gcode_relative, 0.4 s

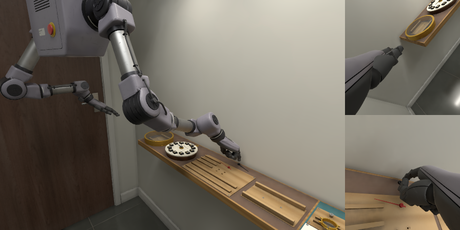R 361 -542 25, 0 0 -100, 71 -71 0, 0, tips 32 78 94, 26 110 121, 5 40 64, -11 38 59, -27 36 54. L 241 239 108, 1 0 -100, -82 57 -1, 29, tips 56 -104 75, 30 -143 96, 5 -153 102, -20 -145 97, -44 -123 85. Base. Camera -405 -804 466, 77 58 -28, 60 -80 0

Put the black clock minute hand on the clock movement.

T1 G91 G1 X0.4 Y0.3 Z-8.0
T2 G91 G1 X0.0 Y0.0 Z0.0 A0.0 B0.0 C0.0 S28.8
